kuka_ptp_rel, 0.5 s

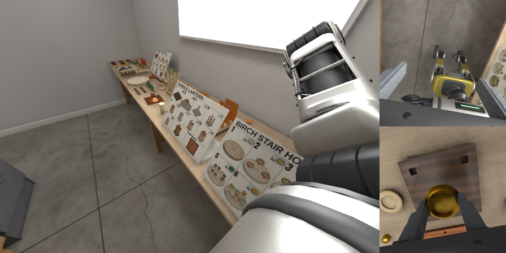R joints 117 48 111 85 63 53 -30, 118 -667 945, 0 0 -100, -100 0 0, 47. L joints 156 32 -105 85 145 -115 59, 306 152 1407, 0 0 -100, 0 -100 0, 110. Torso joints 487. Base. Head -35 40. Camera 110 -49 1370, 63 -44 -64, -57 -82 0

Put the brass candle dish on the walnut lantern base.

R: PTP_REL {A1 -6.06, A2 4.93, A3 9.74, A4 -4.48, A5 -0.09, A6 -5.37, A7 1.12}
R: GRIP(36.2)
